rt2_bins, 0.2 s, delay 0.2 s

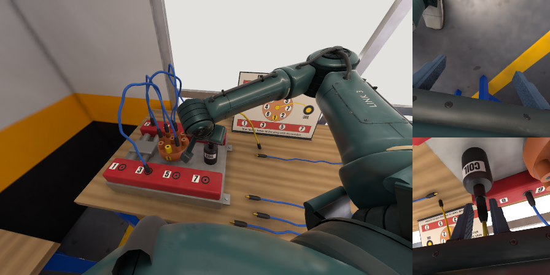R 431 -163 984, 44 -36 -82, 64 77 0, 27. L 54 376 425, -1 -2 -100, 1 100 -2, 110. Base. Head -20 43. Camera 107 -29 1320, 69 -25 -68, -34 -94 0

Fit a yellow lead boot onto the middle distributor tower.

0 122 132 143 131 144 162 193 128 128 128 128 128 128 0 128 128 128 128 128
